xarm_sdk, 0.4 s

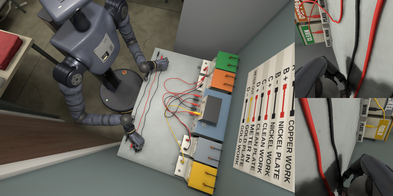R 510 -410 14, 15 -80 -58, 98 18 -1, 0, tips 15 38 124, 16 59 125, 7 43 68, -10 40 61, -21 40 54. L 384 243 14, -16 80 -57, -98 -19 0, 0, tips 15 -36 124, 16 -57 126, 7 -44 69, -10 -40 61, -21 -40 55. Base. Camera 573 -275 975, -17 20 -97, 88 48 -5
right.set_servo_cartesian([510.3, -410.4, 14.5, -179.4, 54.9, 101.1])
right.set_gripper_position(0)
right.move_thumb(14.9, 37.9, 123.5)
right.move_index(16.3, 59.1, 125.3)
right.move_middle(6.8, 43.4, 68.4)
right.move_ring(-9.9, 39.7, 60.8)
right.move_little(-20.8, 39.7, 54.3)
left.set_servo_cartesian([384.4, 242.8, 14.4, 180.0, 54.9, -78.8])
left.set_gripper_position(0)
left.move_thumb(14.6, -35.9, 123.9)
left.move_index(15.9, -57.0, 126.1)
left.move_middle(6.7, -44.1, 68.9)
left.move_ring(-9.6, -39.9, 60.8)
left.move_little(-21.2, -39.6, 55.0)
base.move(0.0, 0.0, 0.0)

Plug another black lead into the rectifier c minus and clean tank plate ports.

right.set_servo_cartesian([524.2, -382.5, 53.8, -180.6, 54.4, 106.2])
right.move_thumb(16.9, 48.8, 120.6)
right.move_index(18.1, 47.1, 121.3)
right.move_middle(6.8, 43.5, 63.5)
right.move_ring(-9.9, 40.8, 56.7)
right.move_little(-21.1, 40.6, 51.6)
left.set_servo_cartesian([395.4, 245.5, 52.9, 184.4, 49.2, -71.6])
left.move_thumb(16.6, -48.0, 119.9)
left.move_index(18.0, -42.1, 121.1)
left.move_middle(6.7, -44.1, 64.1)
left.move_ring(-9.6, -40.9, 57.2)
left.move_little(-21.3, -40.9, 52.4)
base.move(0.2, 0.0, 0.0)
